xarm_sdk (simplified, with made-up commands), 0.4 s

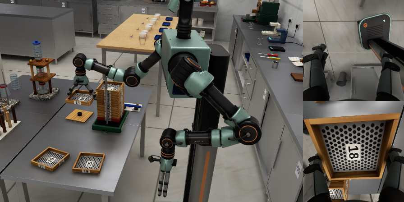R 580 -326 285, 0 0 -100, 98 -21 0, 126, tips 0 -82 141, 12 82 141, -12 82 141. L 124 281 162, 0 0 -100, -27 -96 0, 126, tips 0 75 145, 12 -74 147, -12 -74 147. Base. Camera 289 1285 1085, -7 -89 -45, -100 6 4
right.set_servo_cartesian([580.0, -325.7, 285.1, 179.8, -0.1, 77.6])
right.set_gripper_position(850)
right.move_thumb(0.0, -82.4, 140.9)
right.move_index(11.5, 82.4, 141.2)
right.move_middle(-11.5, 82.5, 141.2)
left.set_servo_cartesian([124.0, 281.2, 162.3, -179.9, 0.1, -15.8])
left.set_gripper_position(850)
left.move_thumb(0.0, 75.1, 145.4)
left.move_index(11.5, -74.1, 146.5)
left.move_middle(-11.5, -74.1, 146.5)
base.move(0.0, 0.0, 0.0)

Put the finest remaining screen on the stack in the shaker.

right.set_servo_cartesian([592.9, -401.3, 320.2, 179.9, 0.0, 77.6])
right.move_thumb(0.0, -50.9, 150.3)
right.move_index(11.5, 55.9, 150.2)
right.move_middle(-11.5, 55.5, 150.2)
left.set_servo_cartesian([123.9, 281.4, 162.2, -180.0, 0.1, -15.8])
base.move(0.0, -0.1, 0.0)
